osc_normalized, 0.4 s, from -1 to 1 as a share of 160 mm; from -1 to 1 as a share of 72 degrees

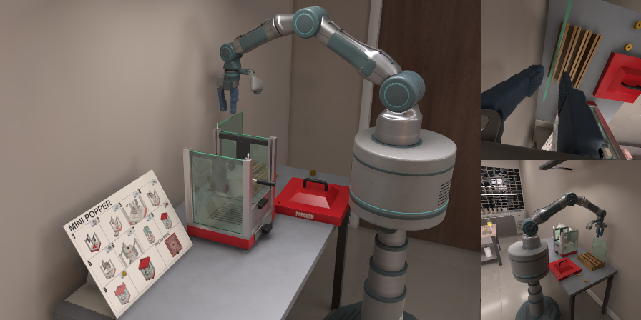R 734 67 326, 0 0 -100, -98 -19 0, 30. Base. Camera -589 1619 959, 59 -71 -39, -77 -64 0

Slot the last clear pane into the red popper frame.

[0.027, 0.003, -0.100, 0.000, 0.000, 0.000, 0.33, 0.000, 0.000, 0.000]
